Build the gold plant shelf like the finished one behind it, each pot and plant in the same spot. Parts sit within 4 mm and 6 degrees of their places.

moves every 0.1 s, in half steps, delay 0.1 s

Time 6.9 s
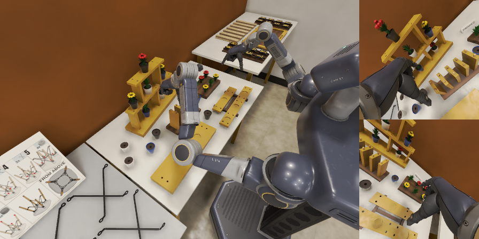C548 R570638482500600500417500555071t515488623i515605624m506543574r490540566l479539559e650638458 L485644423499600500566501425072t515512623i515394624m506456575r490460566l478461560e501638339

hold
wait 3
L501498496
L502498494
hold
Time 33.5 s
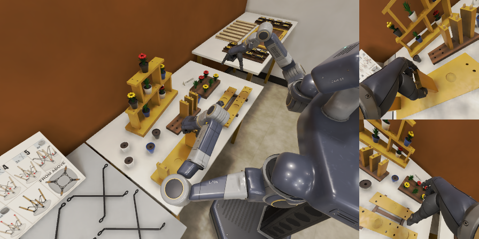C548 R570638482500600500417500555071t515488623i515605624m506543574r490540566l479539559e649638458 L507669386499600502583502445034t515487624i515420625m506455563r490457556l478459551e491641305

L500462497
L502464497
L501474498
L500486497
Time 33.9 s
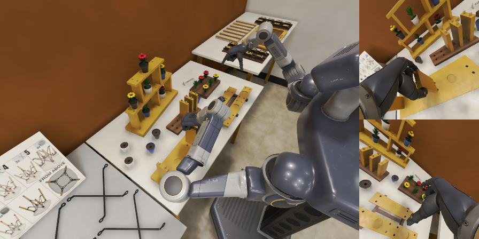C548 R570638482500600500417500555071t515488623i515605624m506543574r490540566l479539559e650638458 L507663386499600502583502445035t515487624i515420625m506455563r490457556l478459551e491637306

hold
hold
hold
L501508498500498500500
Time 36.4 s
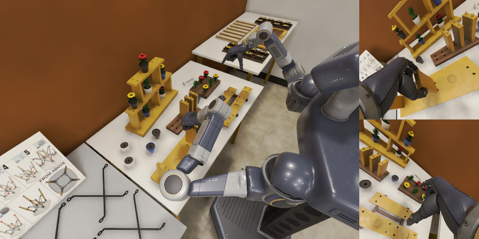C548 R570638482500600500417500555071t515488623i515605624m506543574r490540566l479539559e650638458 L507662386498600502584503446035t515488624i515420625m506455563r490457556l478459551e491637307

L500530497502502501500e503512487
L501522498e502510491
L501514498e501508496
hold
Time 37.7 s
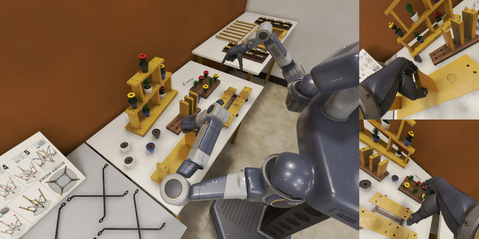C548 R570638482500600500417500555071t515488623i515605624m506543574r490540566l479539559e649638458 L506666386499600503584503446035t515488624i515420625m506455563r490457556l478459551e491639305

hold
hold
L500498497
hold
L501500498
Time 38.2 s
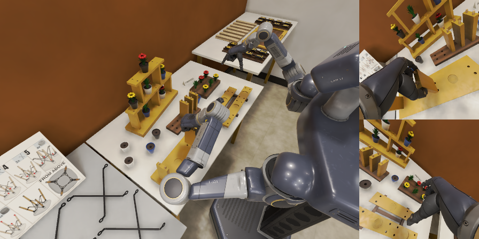C548 R570638482500600500417500555071t515488623i515605624m506543574r490540566l479539559e650638458 L506665386499600503584503446035t515488624i515420625m506455563r490457556l478459551e491638305

L498512499501504498500
L497524500501506498500
L498530499500506500500e502514484
L500528497e503512487
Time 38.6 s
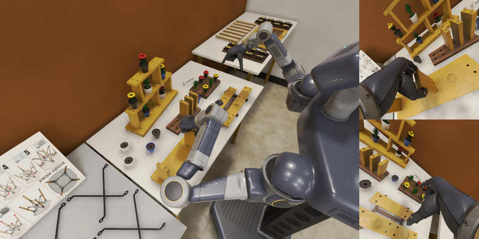C548 R570638482500600500417500555071t515488623i515605624m506543574r490540566l479539559e650638458 L506667386499600503583502444035t515488624i515420625m506455563r490457556l478459551e491640303

L501522496e503512492
L502514497e501508496
L501506498
hold
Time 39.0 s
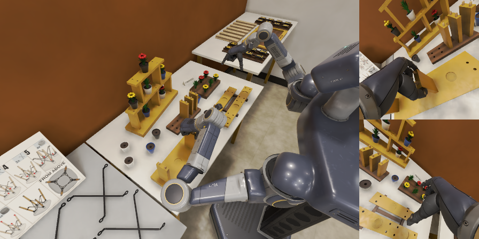C548 R570638482500600500417500555071t515488623i515605624m506543574r490540566l479539559e650638458 L506672386499600503582503442035t515488624i515420625m506455563r490457556l478459551e492642302

hold
R476508489t500508501i500492501 Lt501490499i501510499
R451518478500502500500t500507502i500493502 Lt500499500i500500501
R429528471t500522504i500479504m500500498r500500498l500500499 Lt500501500i500499500
R416534465500502500500t500505500i500495500m500500501r500500499l501500500 L500496497t500502500i500497500
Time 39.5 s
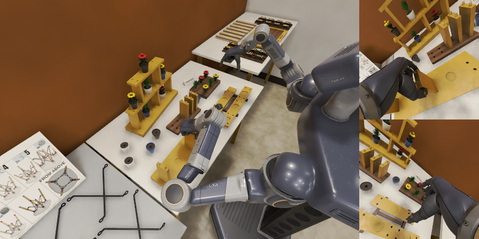C548 R565640480500600500417500556062t515493624i516599625m506543574r490540566l479539559e646639459 L506672386499600503582503443036t515489624i515420625m506455563r490457556l478459551e492642302

R408536462500504500500t500500499m500500501r500500501l500500501e441498515 L500486497t500503500i500497500
R408536462502504501500t500494498r500500501l500500501 L501470498t500507500i500492500m500501503r500501502l500501502
R411536462502504501500t500506500i500494500m500500499 L500450497t500508500i500491500m500501506r500504503l501503503
R409536461t500501500i500501500m501500500 L491438498t500505500i500494500m500500506r500501505l500502505
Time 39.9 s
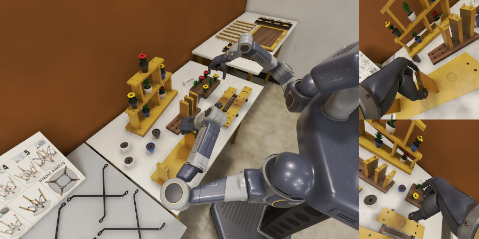C548 R548647474501600499418501557053t515500625i515593626m506543574r490540566l479539560e633639462 L505671386499600503582503443040t515491624i515416626m506455563r490457556l478459551e491641302

R408536462502502501500m501500500 L458458498m500500506r500501503l500501503
R410536463502504501500m500500501 L423490499500498500500m500500505r500499505l500500502e498492466
R422532468 L406516498m500501504l501500502
R435524473500502500500e445496493 L403528499r500499503
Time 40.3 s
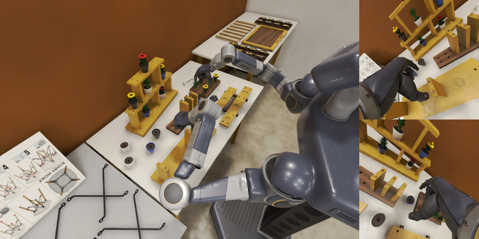C548 R528656466500600500419500559052t515501625i515593626m507543574r490540566l478539560e616640463 L499661386499600503582503443050t515498624i515409626m506456571r490459561l478461556e491637300

R456516482 L404532500500500500500m500500501r500500502l501500502
R476508489 L404530500l500500502
R490504493 L407530499499498502500
L410530499499498502500r500501501e501506498
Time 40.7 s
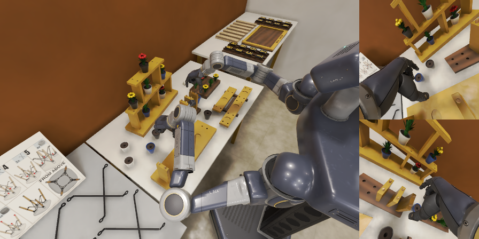C548 R514661461501600500420501560053t515500625i515594625m506543575r490540566l478539560e607639461 L475668386500600502582501443050t514498624i515409626m506457574r490459565l479461558e492640294

L414530500e500502507
R503498500 L417526499e500504510
L424524500500498500500e499504517
L429524501e499502522
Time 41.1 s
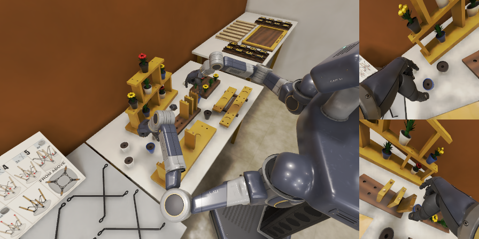C548 R514661461500600500420500560053t515500625i515594625m506543575r490540566l478539560e606640461 L455674386500600501583501444050t515498624i515409626m506456574r490460566l478461559e492641295

L433522502
L437520500
L442520501
L443518499499500502500
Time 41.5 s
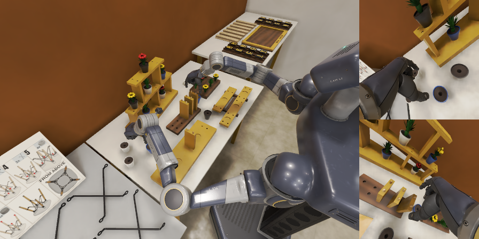C548 R514661461500600500420500560053t515500625i515594625m506543575r490540566l478539560e606640461 L440680387501600501583500444050t515498624i515409626m506456574r490460566l478461559e492642299

L448516498
L453514499
L456514499
L459512501500498500500
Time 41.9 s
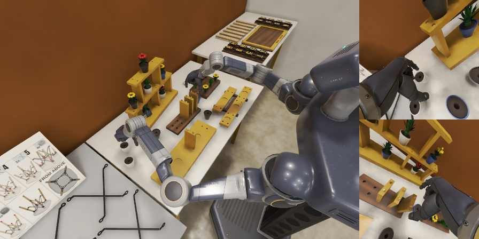C548 R514661461500600500420500560053t515500625i515594625m506543575r490540566l478539560e606640461 L428684387501600500583500444050t515498624i515409626m506456574r490460566l478461559e492642306

L467510500
L476506499
L484504498
L490500500
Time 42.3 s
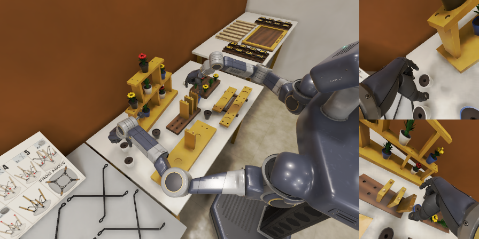C548 R514661461500600500420500560053t515500625i515594625m506543575r490540566l478539560e606640461 L420687387501600500584499445050t515498624i515409626m506456574r490460566l478461559e492640312

hold
L501498498
hold
hold
hold
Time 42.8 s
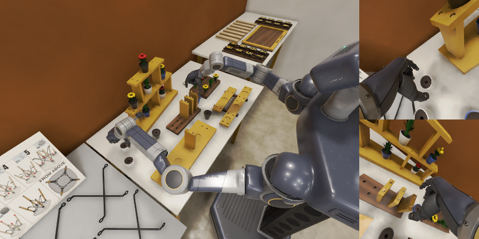C548 R514661461500600500420500560053t515500625i515594625m506543575r490540566l478539560e607640461 L418687387501600500584500445050t515498624i515409626m506456574r490460566l478461559e492640313

hold
hold
L503498500
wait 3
R503514500502504501500t500503500i500495500
R504532501502506501500
R504540501i500495500
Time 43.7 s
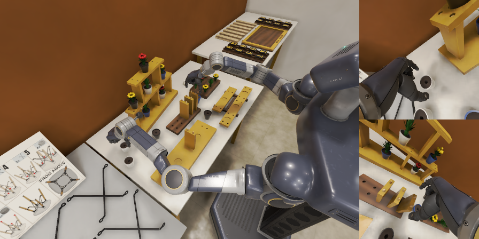C548 R514663461500600500421500561052t515501625i515593625m506543575r490540566l478539560e607640461 L418687387501600500584500445050t515498624i515409626m506456574r490460566l478461559e492640314

R503538500t500503500i500495500
R501530498i500495500
R501518498t500503500i500495500
R501508498t500503500i500495500
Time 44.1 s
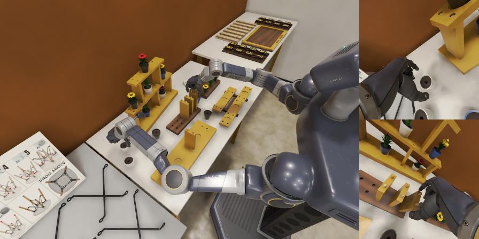C548 R514671461500600500422500562045t515504625i515586625m506543575r490540566l478539560e608646460 L418687387501600500584500445050t515498624i515409626m506456574r490460566l478461559e492640314

Ri500495500
Rt500503500i500495500
Ri500495500
Rt500503500i500495500
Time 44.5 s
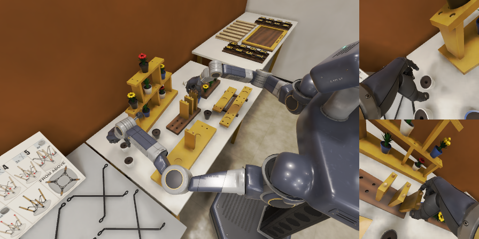C548 R514672461500600500422500562039t515507625i516580625m506543575r490540566l478539560e609646460 L418687387501600500584500445050t515498624i515409626m506456574r490460566l478461559e492640314

Rt500499500i500499500
Rt500507500i500493499m500500498r500500499l501500499
Rt501515499i501486498m500500497r500500497l501500497
Rt501520498i502482497m500500497
Rt501518498m500500497r500500497l501500497
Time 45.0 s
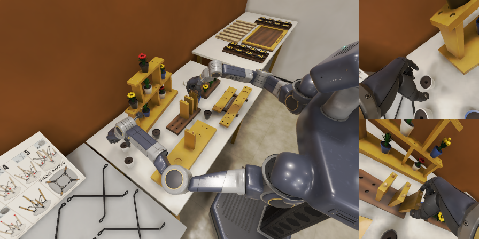C548 R514672461500600500422500562036t515509625i515577625m506543572r490540564l479539558e609646460 L418687387501600500584500445050t515498624i515409626m506456574r490460566l478461559e492640314

Rt501520497i502480496m500500497r500500497l501500498
Rm500500497r500500497l500500498
R501496498m500500497r500500497l500500498
R502484497t501519498m500500497r500500497l500500498e498486503
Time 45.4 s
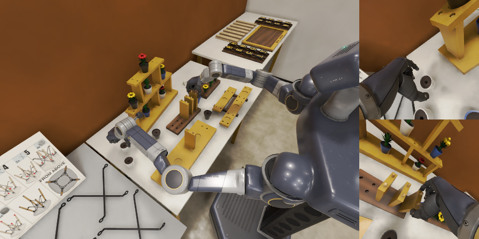C548 R514672461500600500422500562035t515510624i516577625m506543569r490540561l479539555e609646460 L418687387501600500584500445050t515498624i515409626m506456574r490460566l478461559e492640314

R502468497e494478505
R502450497m500500497r500501498l500501498e488470506
R505436494e488468506
R521438476e498472506
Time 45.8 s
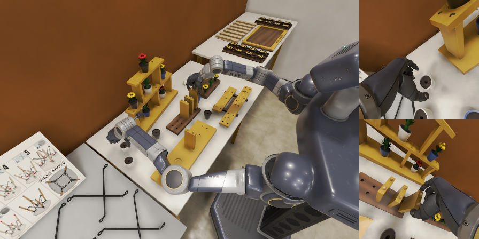C548 R515664461500600500422500562035t515510624i515577625m506544565r490540558l479540553e608642461 L418687387501600500584500445050t515498624i515409626m506456574r490460566l478461559e492640314

R538454454m500501498r500501499l500501499e508482506
R547476445500500500500e516496505
R549494442e516504502 L504498498
R549502439500498500500m500501499r499501499l500501499
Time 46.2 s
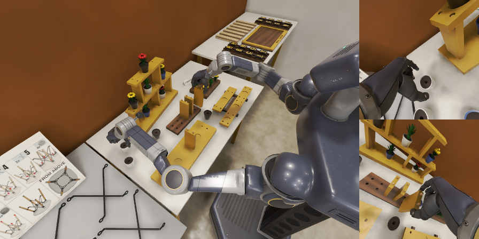C548 R522656451499600501422499562036t515510624i515577625m506544563r490541557l478541552e609638462 L418687387501600500584500445050t515498624i515409626m506456574r490460566l478461559e492640314

R550504435
R548504428498498499500
R544504420498498499500r500502499e498486503
R534506413498496499500e491450508
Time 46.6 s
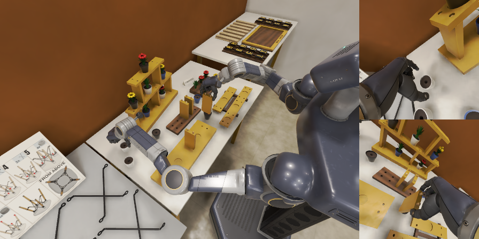C548 R533657436499600500421499561036t515510624i515577625m506545562r490542556l478542551e612641462 L419687387501600500584500445050t515498624i515409626m506456574r490460566l478461559e492640313

R520508415498496499500e476442505
R490510437498496499500e456464494
R464508462500496500500
R462506481500496500500
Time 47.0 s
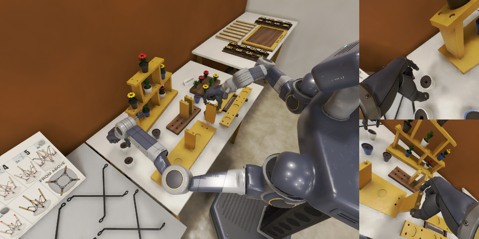C548 R534659421500600500419499559036t515510624i515577625m506545562r490543556l478542551e607631462 L419687387501600500584500445050t515498624i515409626m506456574r490460566l478461559e492640313

R473502489
R488500496 L503496500
hold
hold
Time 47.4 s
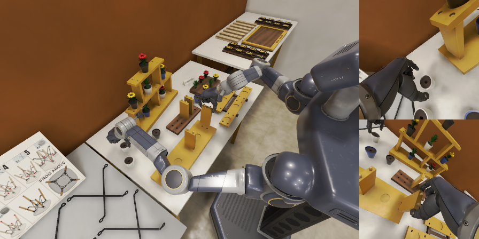C548 R529660419500600500418500558036t515510624i515577625m506545562r490543556l478542551e600631461 L418687387501600500584500445050t515498624i515409626m506456574r490460566l478461559e492640314

hold
R502508501500502500500
R500520503
R500528503
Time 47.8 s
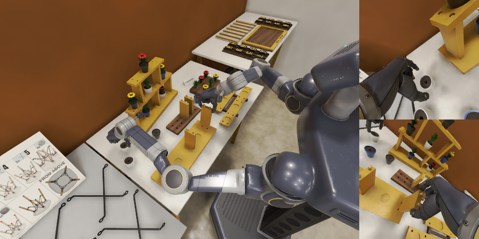C548 R529662419500600500419500558036t515510624i515577625m506545562r490543556l478542551e600631461 L419687387501600500584500445050t515498624i515409626m506456574r490460566l478461559e492640314

R502532501500502500500
R503528500
R502522497
R501514498
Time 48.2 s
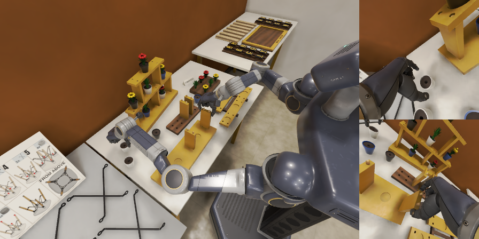C548 R529668420500600500419500559036t515510624i515577625m506545562r490543556l478542551e602635461 L419687387501600500584500445050t515498624i515409626m506456574r490460566l478461559e492640314

R503510500
R503504500
hold
hold
L500516500499500502500t500495500i500503500
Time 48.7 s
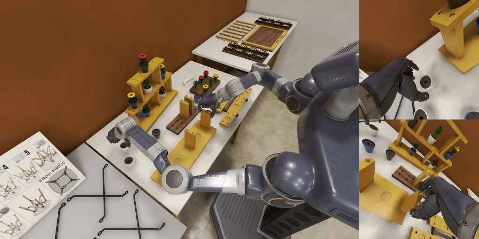C548 R529670420500600500419500559036t515510624i515577625m506545562r490543556l478542551e602637460 L419687387501600500584500445050t515498624i515409626m506456574r490460566l478461559e492640314

L500534500t500494500
L503540500t500494500i500503500
L503536500t500495500i500503500
L501528498t500495500i500504500
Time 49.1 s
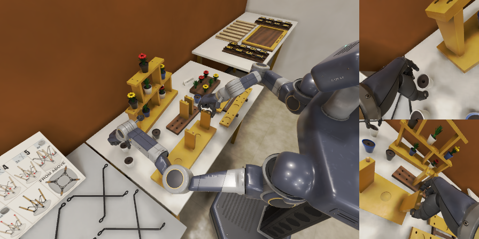C548 R529670420500600500419500559036t515510624i515577625m506545562r490543556l478542551e602637460 L418693387500600500584500445043t515492624i515412626m506456574r490460566l478461559e493642315

L501518498t500495500
L503508500i500504500
L503502500t500497500i500504500
Lt500497500i500504500
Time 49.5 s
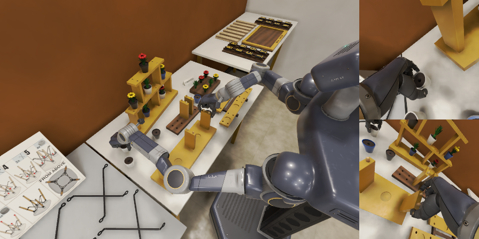C548 R529670420500600500419500559036t515510624i515577625m506545562r490543556l478542551e602637460 L418698387500600500584500445036t515488624i515415626m506456574r490460566l478461559e494644316

Lt500497500i500504500
Lt500497500i500505500
Lt500497500i500505500
Lt500496500i500506500
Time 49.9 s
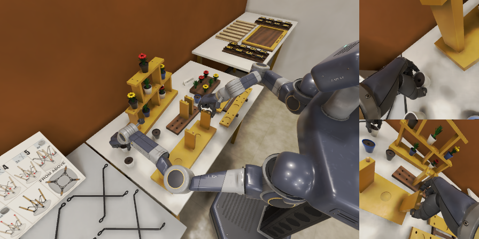C548 R529670420500600500419500559036t515510624i515577625m506545562r490543556l478542551e602637460 L418698387500600500584500445031t514484624i515420626m506456574r490460566l478461559e494644316

Lt501496500i500506500
Lt501496500i500506500
Lt501497500i501505499
Lt500493499i501508498m500500498r500500498l501499498
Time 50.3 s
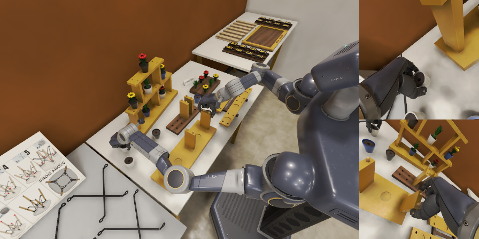C548 R529670420500600500419500559036t515510624i515577625m506545562r490543556l478542551e602637460 L418698387500600500584500445025t515482624i515426626m506457574r490460566l478461559e494644316

Lt500488498i501512497m500500497r500500497
Rt500515499i501485498 L503496500i501511498m500500497l501499497
Rt500505500i500495500 L503482500t500487498i501511498m500500497r500500497
Rt500499500i500501500 L504468498m500500497r500500497l500500498
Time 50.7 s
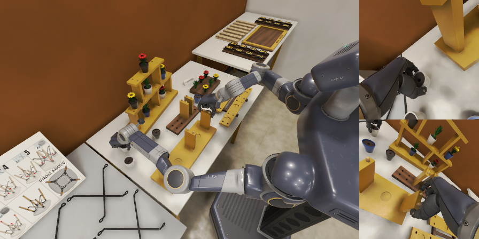C548 R529670420500600500419500559036t515510624i515577625m506545562r490543556l478542551e602637460 L418698387500600500584500445024t515481624i515428625m506456571r490460563l479460557e494644316

Rt500498500i500502500 L511458499t501488498m500500497l500500498e493482487
R501496498t500497500i500503500e500494503 L522454501502502501500m500500497r500500497l500500498e489482479
R501482498t500496500i500504500e496486502 L535460504
R502468501t500496500i500508500m500499505r500498504l500498503e496482502 L545472504500504500500m500500497r500499497l500499498
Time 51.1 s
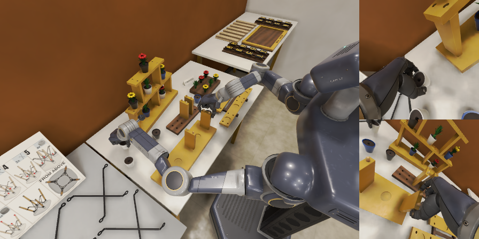C548 R529670420500600500419500559040t515507624i515579625m506545562r490543556l478542551e602636461 L420691388500600500583500445024t515481624i515427625m506456568r490460561l479460555e492641312

R502446504t500499500m500498507r500499503l500499503e495472504 L554476506
R503434512500502500500t500502500m500499508r500498507l501498506e496464502 L558476507498504499500
R508452549500508500500m500500506r500499504l501499503e525480509 L562474507498504499500t500488498m500499498r499499498l500499498
R514482587500516500500m500500505r500500504l501498503e553502513 L565472510500506500500
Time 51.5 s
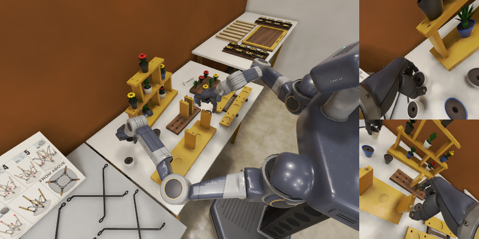C548 R529660421500600500420500560046t515504624i515587626m506544569r490542560l478540554e601630461 L431684389499600500582501442024t515481624i515427625m506456565r490459557l478459552e492641306

R517502606497518500500r500500502l501499503e567514511 L570470511500506500500
R514508609499518502500r500500502e565514507 L574466512500506500500
R516514608502520501500r500500502e558516504 L581466512501506498500
R516516608503520500500r500500502l500500501e549512502 L587466511500506497500
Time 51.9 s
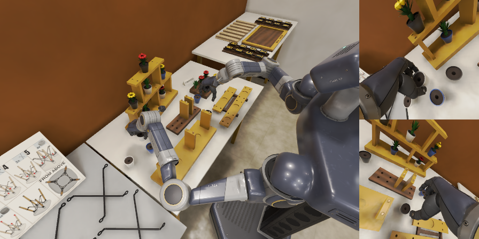C548 R531658442500600499428500569044t515506624i515587626m506544574r490541564l479539558e615632464 L446678392499600500579501439024t515481624i515427625m506455563r490458556l478458551e491640301

R516516608501518498500r500499501 L591462512498508499500
R516514608500518500500r500499501 L597460514500508500500
R514512607502520501500 L599460516500508500500
R514512607502520501500e518502499 L597458514500508497500
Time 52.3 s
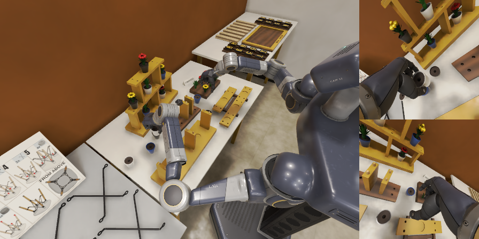C548 R534662463500600499437501578044t515506624i515587626m506544574r490541566l479539559e624635464 L463671394499600500576501436024t515481624i515427625m506455563r490458556l478458551e491639301

R514512607502520501500e513498500 L597458514500508497500
R515512605502520501500e503500500 L597460514500508500500
R514514599500518500500e494498501 L597460514500508500500
R514512597500516500500 L597460514498508499500
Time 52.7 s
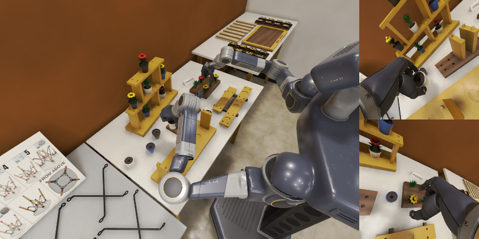C548 R538665490500600499451500587044t515506624i515587626m506544574r490540566l479539559e627635464 L487661398499600500572501431024t515481624i515427625m506455563r490458556l478458551e490635306

R512510590503516500500 L599466513498508499500e504476551
R509510583503516500500 L597480511501506498500e506478548
R509508577502514501500 L583518511501506498500
R508508572502514501500 L565558507
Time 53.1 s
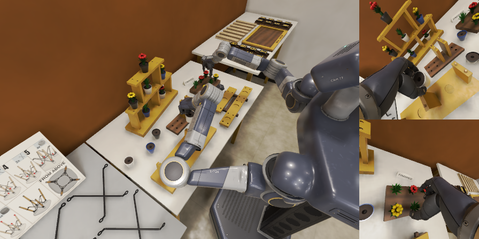C548 R540668511500600499462501593044t515506624i515587626m506544574r490540566l479539559e624634464 L509655401499600500568501427024t515481624i515427625m506455563r490458556l478458551e491629316

R507508566503512500500 L538586504498502499500
R508506562503510500500 L513596500500502500500e506550492
R509504557502510501500 L502588497e503542482
R505502552502510501500 L500570497
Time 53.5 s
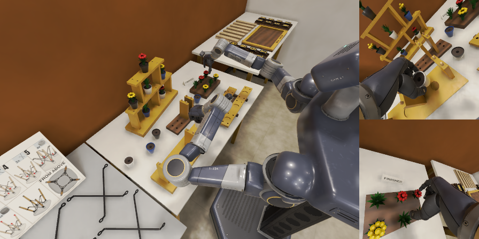C548 R542670525500600499470501595044t515506624i515587626m506544574r490540566l479539559e618633464 L518669403500600500567500426024t515481624i515427625m506455563r490458556l478458551e493638319

R506502548502510501500 L500548497
R507506543502510501500 L500530497
R504516534 L500514497
R504524521501504498500
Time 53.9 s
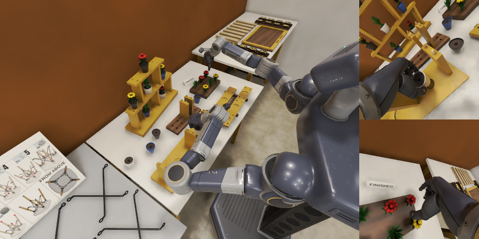C548 R544672539499600499478501598044t515506624i515587626m506544574r490540566l479539559e611632463 L518683403500600500566500425024t515481624i515427625m506455563r490458556l478458551e494644317

R503528510
R502524501 L501496498
R501514496
hold
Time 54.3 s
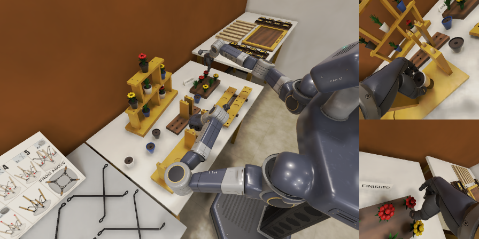C548 R544677542500600499480501598044t515506624i515587626m506544574r490540566l479539559e607633462 L518684403500600500567500425024t515481624i515427625m506455563r490458556l478458551e494645316

hold
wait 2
R501496496 L500500497
L498500496
R501496496
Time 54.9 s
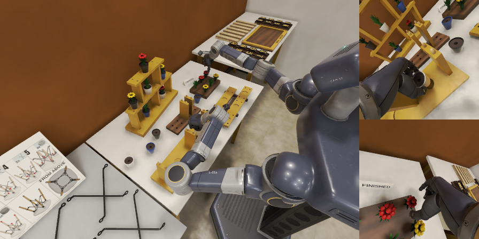C548 R544678542500600500480500598044t515506624i515587626m506544574r490540566l479539559e608634462 L518684403500600500567500425024t515481624i515427625m506455563r490458556l478458551e494645316

hold
L501498498
hold
L501506498498500499500
L501520496497500498500
L501530496497500498500
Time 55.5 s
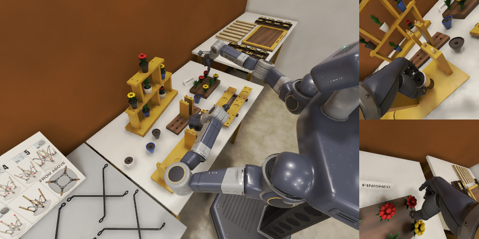C548 R544678542500600500480500598044t515506624i515587626m506544574r490540566l479539559e608634462 L517685403500600500567500425024t515481624i515427625m506455563r490458556l478458551e494645316

L500530497
L501524498
L502516497e499504494
L502508497
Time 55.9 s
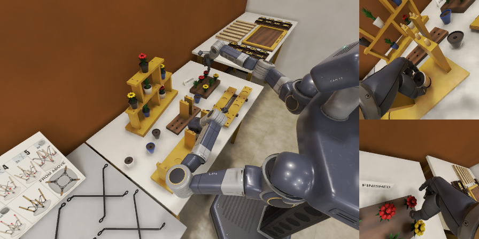C548 R544678542500600500480500598044t515506624i515587626m506544574r490540566l479539559e608634462 L518691403501600498567498425024t515481624i515427625m506455563r490458556l478458551e495648316

L501502498
L501500498
hold
hold
R500502497504500498500t500505500i500495500
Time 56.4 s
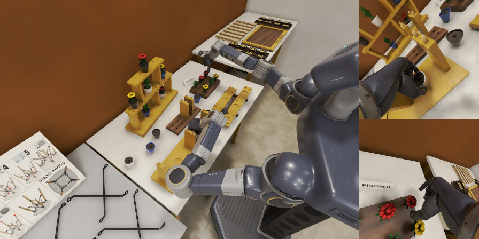C548 R544678542500600500480500598044t515506624i515587626m506544574r490540566l479539559e608634462 L518692403501600498567498425024t515481624i515427625m506455563r490458556l478458551e495648315

R499510494508500496500e504500501
R499520494512500494500e508508499
R499526494512500494500t500504500i500495500
R499530494508500496500t500504500i500495500
